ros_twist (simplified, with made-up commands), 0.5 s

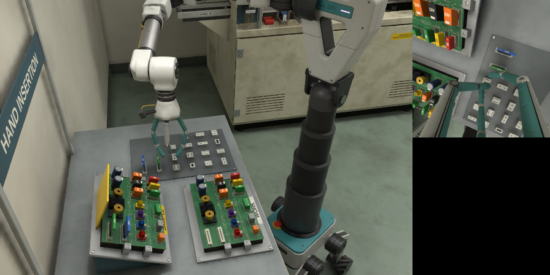R 513 -233 82, 12 12 -99, -67 -72 -17, 35, tips 0 19 187, 23 13 199, -23 13 200. Base. Camera 1062 547 892, -53 -58 -61, -74 68 -1

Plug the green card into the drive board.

twist: {linear: {x: 0.011, y: -0.036, z: -0.001}, angular: {x: -0.01, y: 0.18, z: -1.00}}
gripper: {position: 0.035}
thumb: {thumb_x: 0.000, thumb_y: 0.000, thumb_z: 0.000}
index: {index_x: 0.000, index_y: 0.000, index_z: 0.000}
middle: {middle_x: 0.000, middle_y: 0.000, middle_z: 0.000}
cmd_vel: {linear: {x: 0.000, y: 0.000}, angular: {z: 0.000}}
